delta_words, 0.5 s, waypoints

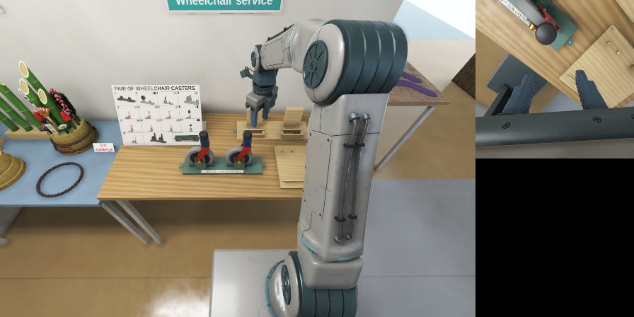R 80 494 583, 0 100 0, 69 0 72, 52. Base. Head 0 51. Camera 799, 0 78 63, 100 0 0

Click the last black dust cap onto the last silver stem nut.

R right 11 up 16 near 7 tipaway 0 B500500500
